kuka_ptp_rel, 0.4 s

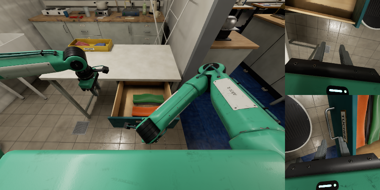R joints 82 11 -113 137 -129 93 41, 318 -20 827, 35 0 -94, 94 -1 35, 32. L joints 108 58 -107 125 92 -81 -25, 482 256 975, 8 0 -100, -100 1 -8, 37. Torso joints 600. Base. Head 0 52. Camera 130 1 1384, 62 0 -79, 0 -100 0

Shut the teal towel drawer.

R: PTP_REL {A1 -5.77, A2 -8.66, A3 -11.31, A4 -4.45, A5 -16.35, A6 7.85, A7 8.96}
L: PTP_REL {A1 -0.07, A2 0.00, A3 -0.05, A4 0.01, A5 -0.10, A6 0.07, A7 0.02}
